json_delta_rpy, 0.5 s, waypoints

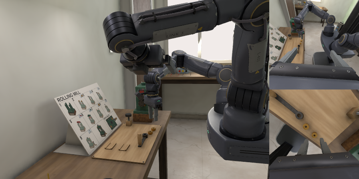R 457 -98 78, 0 -1 -100, 70 -72 0, 38. L 358 350 389, -15 -87 -47, -99 16 2, 110. Base. Camera 232 996 459, 28 -94 -19, -96 -27 -5

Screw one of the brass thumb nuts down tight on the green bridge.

{"right": {"position": {"x": 1.4, "y": -1.7, "z": -60.1}, "rotation": {"roll": 0.3, "pitch": -0.3, "yaw": 0.0}}, "left": {"position": {"x": 0.0, "y": 0.1, "z": 0.0}}}
